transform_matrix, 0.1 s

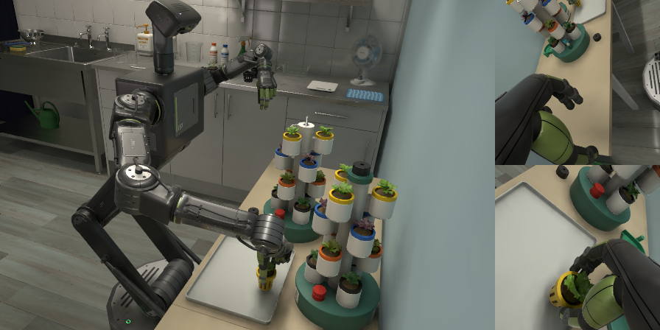R 496 -326 69, 0 0 -100, -1 100 0, 46, tips 15 14 124, 24 75 126, 7 75 126, -10 41 57, -22 40 52. L 223 446 264, 0 0 -100, -49 87 0, 61, tips 15 -8 124, 24 -85 126, 6 -85 125, -10 -40 66, -22 -39 59. Base. Camera 664 -1060 734, -28 85 -44, 94 33 6
right matrix: -1.000 -0.014 -0.004 0.496 -0.014 1.000 -0.001 -0.326 0.004 -0.001 -1.000 0.069; gripper: 0.046; thumb: 0.015 0.014 0.124; index: 0.024 0.075 0.126; middle: 0.007 0.075 0.126; ring: -0.010 0.041 0.057; little: -0.022 0.040 0.052
left matrix: -0.870 -0.493 0.001 0.223 -0.493 0.870 0.003 0.446 -0.003 0.002 -1.000 0.264; gripper: 0.061; thumb: 0.015 -0.008 0.124; index: 0.024 -0.085 0.126; middle: 0.006 -0.085 0.125; ring: -0.010 -0.040 0.066; little: -0.022 -0.039 0.059
base: 0.000 0.000 0.000

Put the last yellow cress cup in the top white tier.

right matrix: -1.000 -0.006 -0.005 0.495 -0.006 1.000 -0.001 -0.325 0.005 -0.001 -1.000 0.114; gripper: 0.031; thumb: 0.015 0.027 0.123; index: 0.024 0.068 0.125; middle: 0.006 0.068 0.124; ring: -0.010 0.042 0.057; little: -0.021 0.040 0.052
left matrix: -0.870 -0.493 0.003 0.223 -0.493 0.870 0.003 0.446 -0.003 0.001 -1.000 0.264; gripper: 0.062; thumb: 0.016 -0.008 0.124; index: 0.024 -0.085 0.125; little: -0.021 -0.039 0.059
